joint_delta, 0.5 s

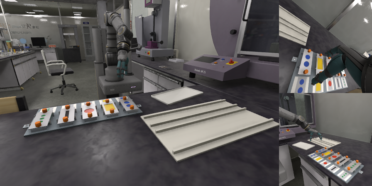R joints 6 -4 8 120 142 -33 -121, 479 -37 957, 6 -4 -100, 86 -50 7, 81, tips 13 -10 103, 18 87 105, 3 89 105. Torso joints 459. Base. Camera 1146 -219 1112, -87 34 -35, 37 93 -1

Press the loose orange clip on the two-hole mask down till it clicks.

R497491496483526479469500t500500500i500502499m500500500 B500500500
